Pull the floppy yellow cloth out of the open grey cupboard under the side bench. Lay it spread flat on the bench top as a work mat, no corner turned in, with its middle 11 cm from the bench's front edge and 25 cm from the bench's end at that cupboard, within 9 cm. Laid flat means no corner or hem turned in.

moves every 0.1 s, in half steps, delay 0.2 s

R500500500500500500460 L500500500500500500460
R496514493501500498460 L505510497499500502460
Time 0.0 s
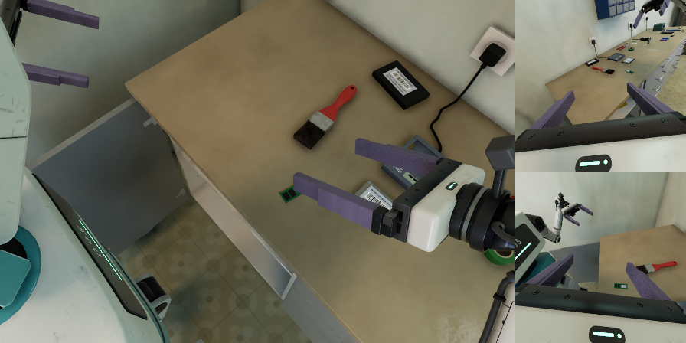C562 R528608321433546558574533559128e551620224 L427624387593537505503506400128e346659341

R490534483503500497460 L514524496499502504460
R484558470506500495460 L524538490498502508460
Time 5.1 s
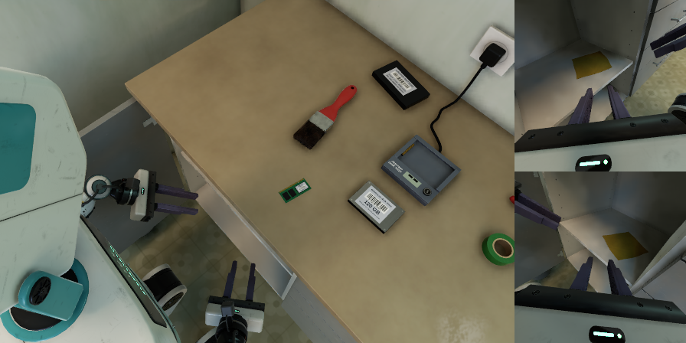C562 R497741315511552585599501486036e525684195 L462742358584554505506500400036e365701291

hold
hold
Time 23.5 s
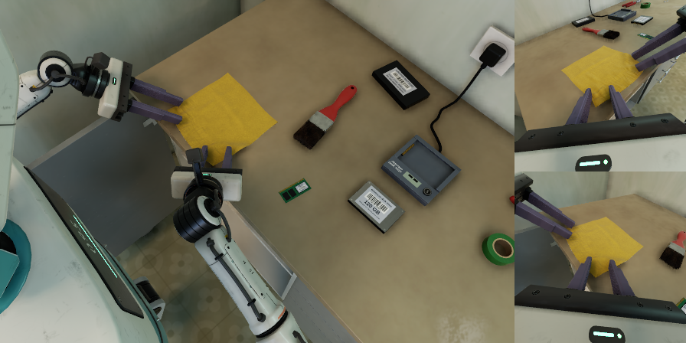C562 R482674364504558581600500495042e522657251 L458674392582557505506500400042e345653343

R531418457500496500500e538470484 L458418521500502500500
R540424449500494500500 L447426531500504500500
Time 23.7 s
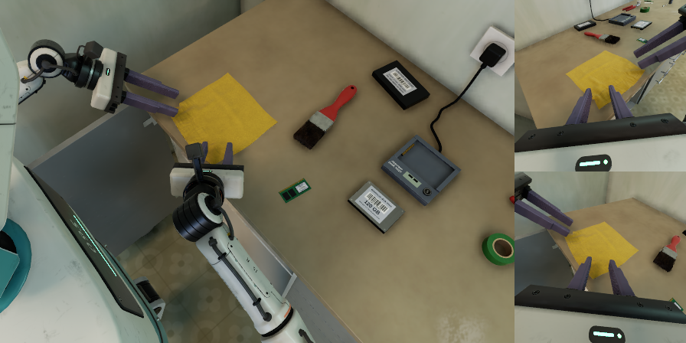C562 R484663360503558582600500497042e525654251 L454663393582557505506500400042e344650346

R541438452502494501500 L451440532500506500500
R534456462 L462456524
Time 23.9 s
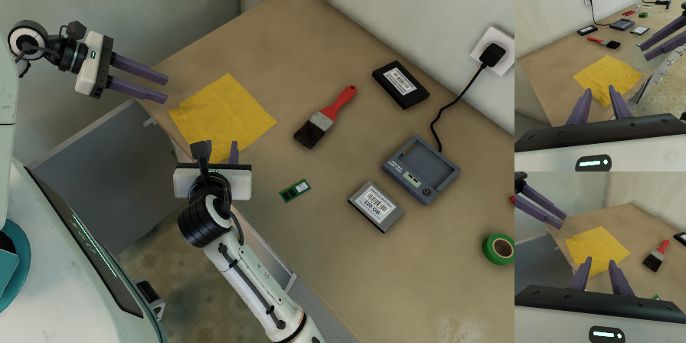C562 R488657356501558582600500499042e530650248 L449657396582558504505500400042e342647348

R521474477500498500500 L477472516500502500500
R509488490
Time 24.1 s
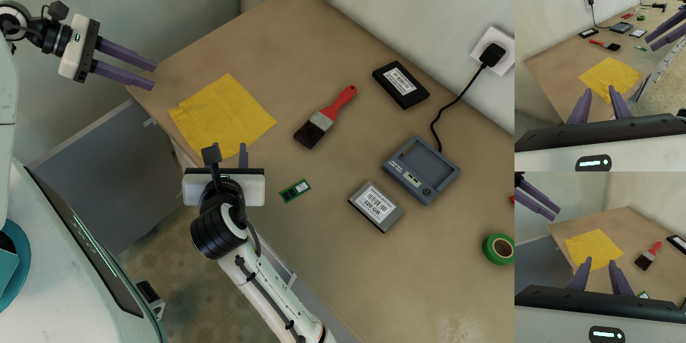C562 R492652351500557582600500500042e535647244 L445652399582557502503500400042e342645349

hold
L500502500
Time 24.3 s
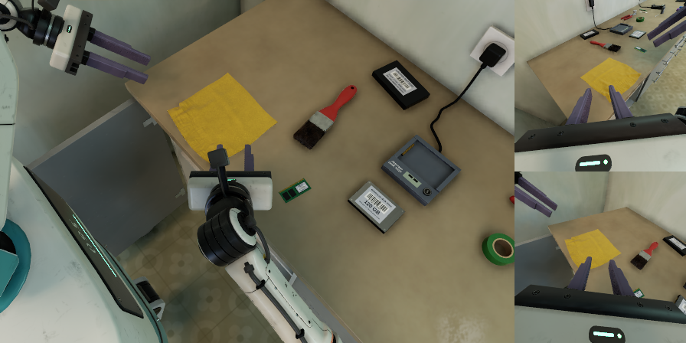C562 R493650350499557582600500501042e536646242 L444650400582557502503500400042e342645350

hold
hold
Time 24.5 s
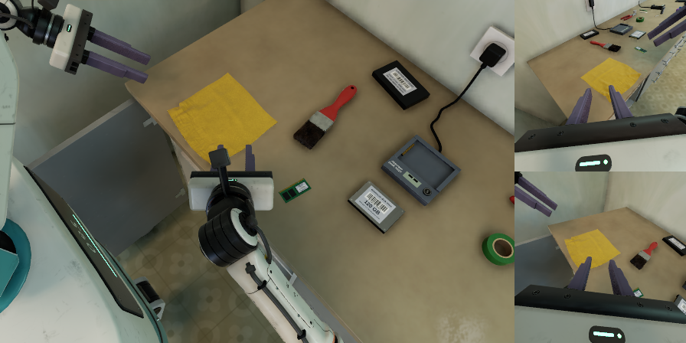C562 R493650350499557582600500501042e536646242 L444650400582558502503500400042e342645350

hold
hold
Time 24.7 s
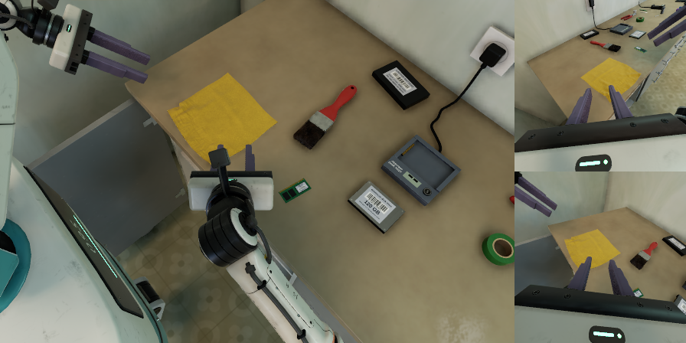C562 R493650350499557582600500501042e536646243 L444650400582558502503500400042e342645350

hold
hold
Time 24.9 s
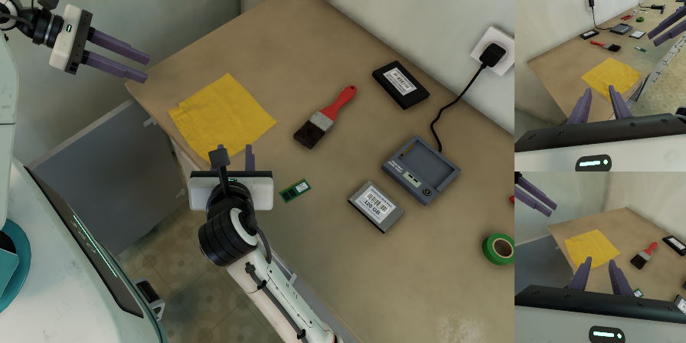C562 R493650350499557582600500501042e536646243 L444650400582558502503500400042e342645350

hold
hold
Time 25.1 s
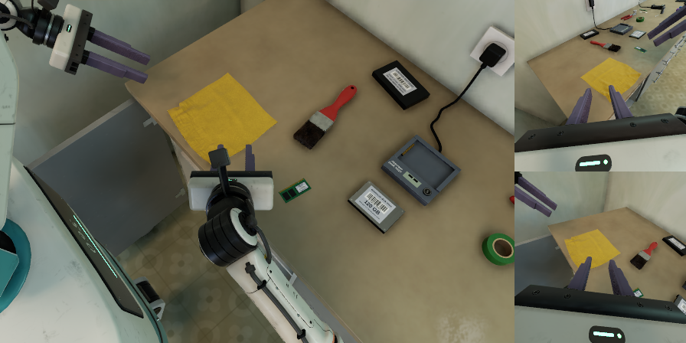C562 R493650350499557582600500501042e536646243 L444650400582558502503500400042e342645350

done
